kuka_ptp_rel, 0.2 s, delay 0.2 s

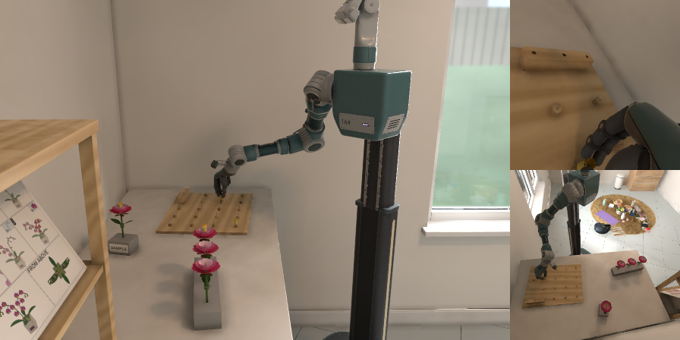R joints -39 29 42 96 9 -68 76, 146 -633 55, 1 -1 -100, -14 -99 0, 6, tips 16 36 124, 24 56 125, 7 57 126, -9 40 59, -21 40 54. Torso joints 848. Base. Camera 1376 856 727, -67 -69 -28, -72 69 0

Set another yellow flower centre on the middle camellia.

PTP_REL {A1 0.04, A2 0.12, A3 -0.44, A4 5.07, A5 -0.06, A6 -4.18, A7 -0.18}
GRIP(0.0)
SET_ring({ring_x -0.4, ring_y 0.8, ring_z -1.0})
SET_little({little_x -0.2, little_y 0.6, little_z -0.9})
